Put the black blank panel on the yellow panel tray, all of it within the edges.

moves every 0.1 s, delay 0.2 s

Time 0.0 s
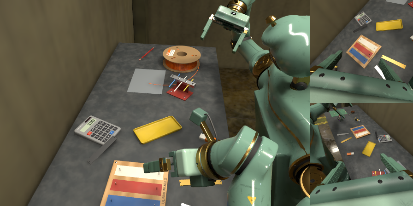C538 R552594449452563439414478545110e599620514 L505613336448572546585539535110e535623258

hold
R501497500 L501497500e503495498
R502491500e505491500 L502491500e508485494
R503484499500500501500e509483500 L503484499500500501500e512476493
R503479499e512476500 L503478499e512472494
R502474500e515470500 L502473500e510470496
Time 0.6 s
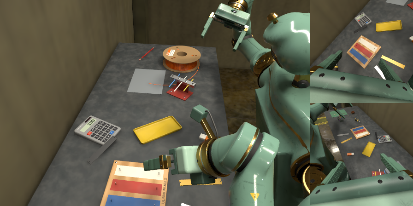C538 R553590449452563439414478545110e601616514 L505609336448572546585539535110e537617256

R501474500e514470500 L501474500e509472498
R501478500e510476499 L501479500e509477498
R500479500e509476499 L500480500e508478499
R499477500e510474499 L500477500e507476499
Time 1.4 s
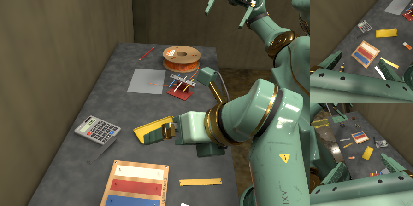C538 R553570449452563439414478545110e612591513 L505589336448572546585539535110e545594255

R499480500e509475499 L500481500e506479500
R499484500e506480499 L500485500500500499500e507481499
R499491500e502489499 L499492500e507486498
Re501497500
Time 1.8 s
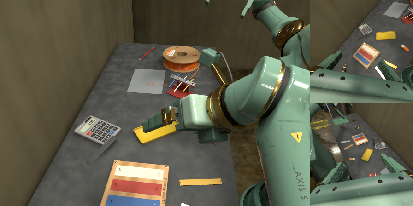C538 R553562449452563439414478545110e615583513 L505582336448572546585539535110e547587255

R499500500500500499500
hold
hold
hold
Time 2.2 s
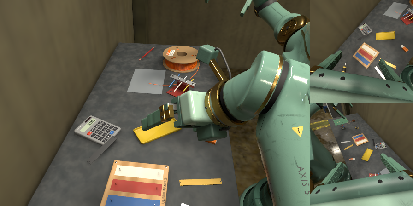C538 R552561449453564439413479545110e616579512 L505581336449572546585538535110e548584254

R494506496497501502500
R485516491494501502500
R475524486494501501500 L499500500
R469530482495502501495e486521496
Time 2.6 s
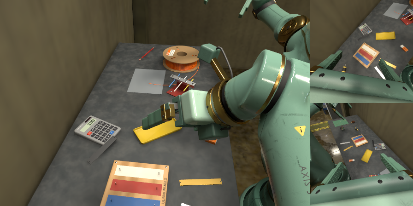C538 R550564447451561438414479547110e615582512 L505581336448572546585539535110e548584254

R466531481496502501500e484519496
R465531480496502501490
R464530479497503501500
R463528479497503501487
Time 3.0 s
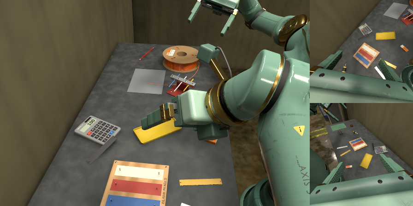C538 R534579438449555434415482550095e606593511 L505581336448572546585539535110e548584254

R462528478498502500500
R462528478499502500486
R462527477499503500500
R462527477500503500487
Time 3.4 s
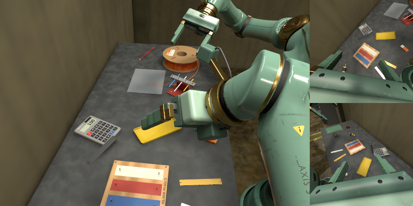C538 R518592428447553434417483553068e592601505 L505581336448572546585539535110e548583254

R462527478501503499500
R462527478501503499489
R462526477502502499500
R462526477503502498494e470512472
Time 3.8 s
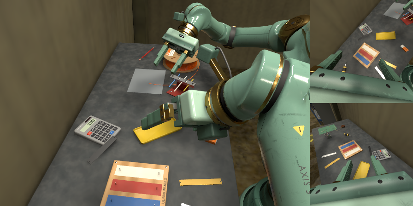C538 R501604417446554436418484555044e577609496 L505581336448572546585539535110e548583254

R462527477503503498500e471511470
R463527478504503498500
R463527479505503498500
R464528478505503498500
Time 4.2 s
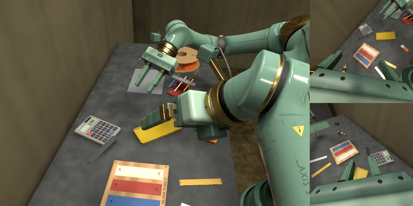C538 R486615408446558439419485556038e567613486 L505581336448572546585539535110e548584254

R464530478505503497500
R464530479506503497500
R465532480507503497500
R467533481508503497500
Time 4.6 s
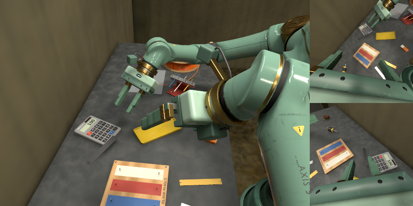C538 R468630396448566446420484558038e553613468 L505581336448572546585539535110e548584254

R470535483508503496500
R475534486509502497500
R483527491509502497500
R489519496508502497500
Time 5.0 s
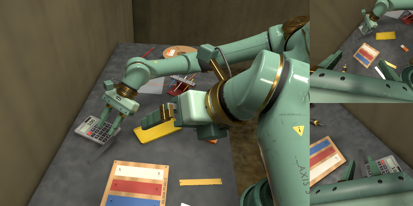C538 R455645388451575456420482558038e544610450 L505581336448572546585539535110e548584254

R495510499505501498500
hold
hold
hold
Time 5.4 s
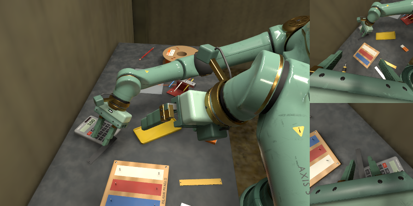C538 R452651387453580462420480557038e542607443 L505581336448572546585539535110e548584254

hold
R500502500
R500504499
R500504499
R500504499
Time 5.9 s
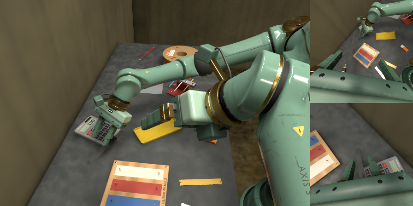C538 R452651387453580463421480557038e542607442 L505581336448572546585539535110e548584254

R500504498501500500500
R500504498
R500504499
R500505499500499500500
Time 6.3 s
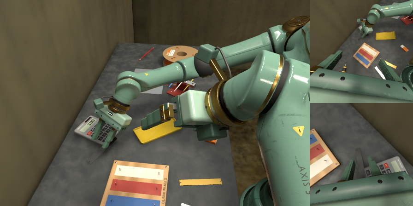C538 R452654386453580463420479557038e542608440 L505581336448572546585539535110e548584254

R500505498
R500504498
R500504499
R500504499
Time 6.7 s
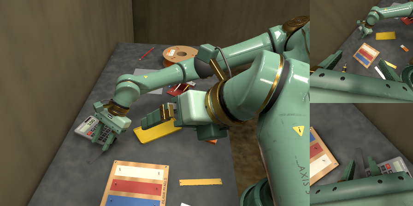C538 R452656385453580463420479556038e542608439 L505581336448572546585539535110e548584254

R500504499
R501504500
R501505500
R500505500
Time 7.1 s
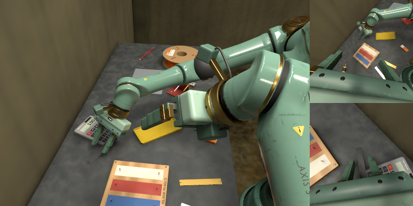C538 R451658385453580463420479556038e542609438 L505581336448572546585539535110e548584254

R500504500
R501503500
R501502500
R500502500
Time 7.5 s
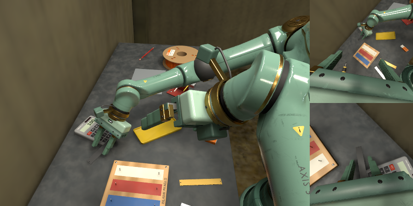C538 R451660385453580463420479556038e542609437 L505581336448572546585539535110e548584254

R500502500
R501502501
R501503501
R500503501
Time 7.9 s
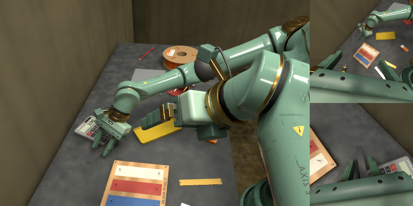C538 R451662385453580463420479556038e542610436 L505581336448572546585539535110e548584254

R500499500
hold
hold
hold
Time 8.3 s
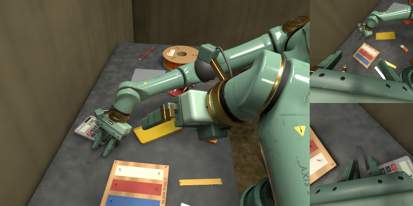C538 R452662385453580463420479556038e542610436 L505581336448572546585539535110e548584254

hold
hold
R501500501500500500462
hold
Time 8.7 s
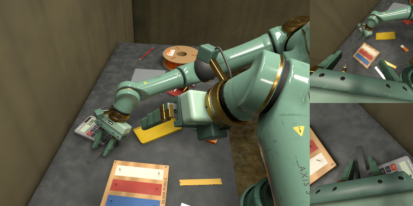C538 R451662385453580463420479556038e542610436 L505581336448572546585539535110e548584254

hold
R500499499
hold
R500499500
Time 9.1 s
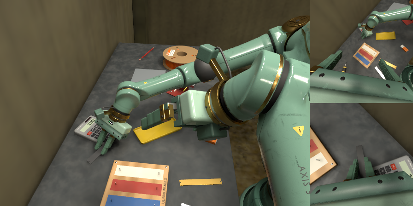C538 R452662385453580463420479556019e542610437 L505581336448572546585539535110e548584254

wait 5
R501499500
hold
hold
R501492500
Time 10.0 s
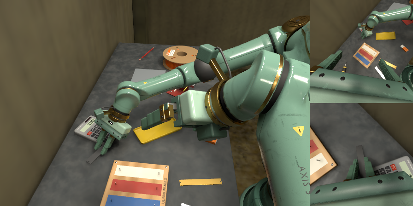C538 R452662385453580463420479556019e542610437 L505581336448572546585539535110e548584254

R502483501
R507474504499502500500
R514471508497505499500
R525476514496508499500
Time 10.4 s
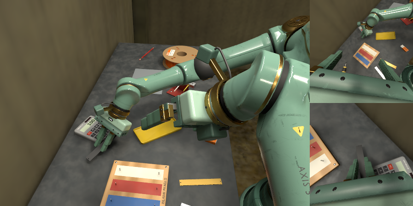C538 R453655386452580463421479558019e542609442 L505581336448572546585538535110e548584254

R534484519495509499500
R538493521495510498500e519509545
R539498521494511497500e521508541
R539501521494511497500
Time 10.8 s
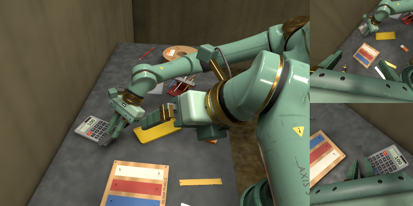C538 R466647393448578465430484569019e549612461 L505581336448572546585538535110e548584254

R539504522494511498500
R538507522495511498500
R538510522495510498500
R535512520495509498500
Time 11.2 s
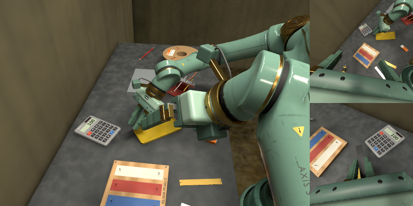C538 R481648402445576466441492580019e557616473 L505581336448572546585538535110e548584254

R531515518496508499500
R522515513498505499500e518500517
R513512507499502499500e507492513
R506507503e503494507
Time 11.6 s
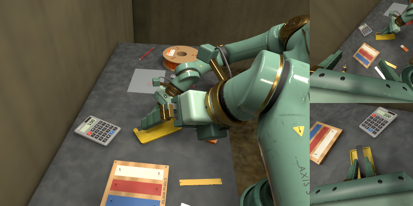C538 R496654410442575469452499588019e572621485 L505581336448572546585539535110e548584254

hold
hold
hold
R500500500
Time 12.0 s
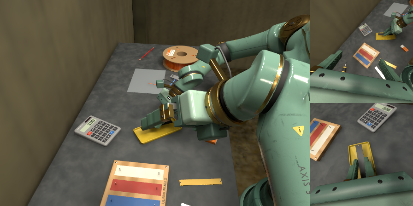C538 R498656411442575469452500588019e573619487 L505581336448572546585539535110e548584254

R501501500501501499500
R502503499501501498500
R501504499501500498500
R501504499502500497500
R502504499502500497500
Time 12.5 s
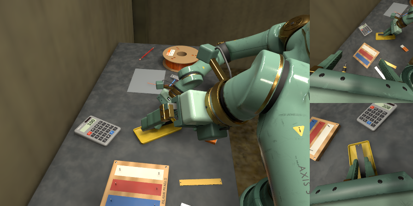C538 R498657411444577470453500588019e572619486 L505581336448572546585539535110e548584254

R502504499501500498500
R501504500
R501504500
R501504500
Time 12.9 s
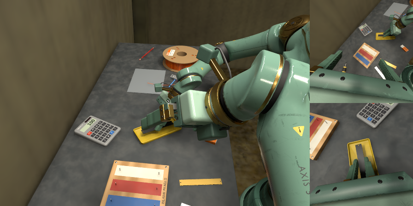C538 R499659411446579472453500588019e571619485 L505581336448572546585539535110e548584254

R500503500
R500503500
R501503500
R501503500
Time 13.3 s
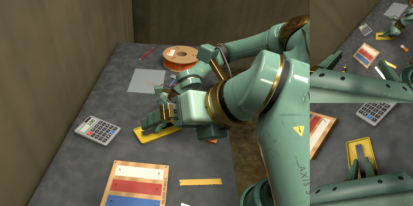C538 R499661411446579471453500588019e571620485 L505581336448572546585539535110e548584254

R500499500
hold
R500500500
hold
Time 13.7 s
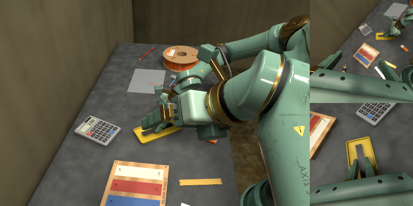C538 R499661411446579471453500588019e572620485 L505581336448572546585539535110e548584254

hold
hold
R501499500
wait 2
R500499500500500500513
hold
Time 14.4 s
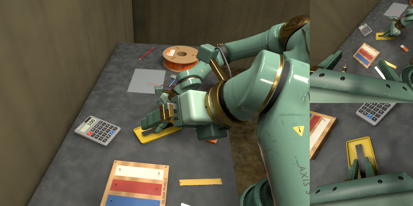C538 R499661411446579471453500588019e572620485 L505581336448572546585539535110e548584254

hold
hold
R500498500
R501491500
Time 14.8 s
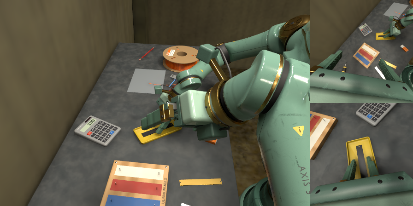C538 R499661411446579471453500588032e572620485 L505581336448572546585539535110e548584254

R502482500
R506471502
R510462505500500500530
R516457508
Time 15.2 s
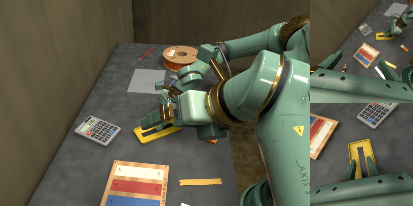C538 R499656411446579471453500588032e571618486 L505581336448572546585539535110e548584254

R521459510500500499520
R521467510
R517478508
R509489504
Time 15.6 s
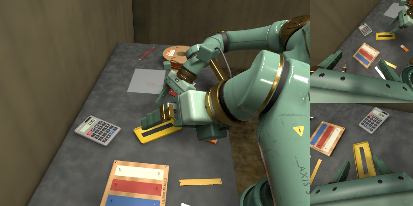C538 R507636415446579472453500588070e572607493 L505581336448572546585539535110e548584254

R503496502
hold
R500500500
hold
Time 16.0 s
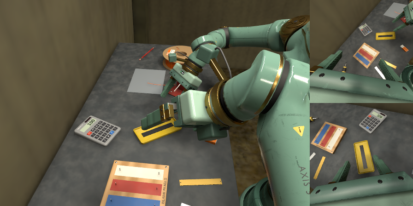C538 R510633416447580471453500588070e573606495 L505581336448572546585539535110e548584254

hold
hold
hold
hold
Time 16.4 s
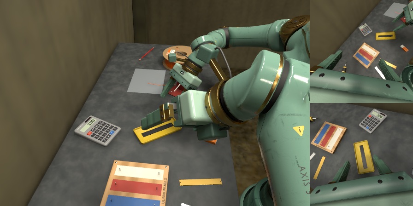C538 R510634416447580471453500588070e573606495 L505581336448572546585539535110e548584254

hold
hold
hold
hold
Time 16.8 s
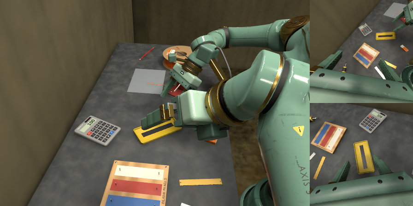C538 R510634416447580471453500588070e573606495 L505581336448572546585539535110e548584254

done
